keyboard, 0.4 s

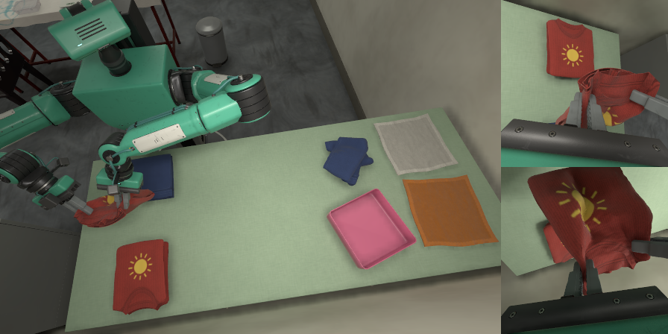R -561 665 156, 44 81 -40, 89 -32 33, 7. L -449 669 179, -30 81 -51, -95 -32 4, 9. Base. Camera 947, -6 91 40, 100 6 0

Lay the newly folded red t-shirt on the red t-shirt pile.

R> d3 f7 s48 k1 x1 L> d3 f6 s47 k1 x3
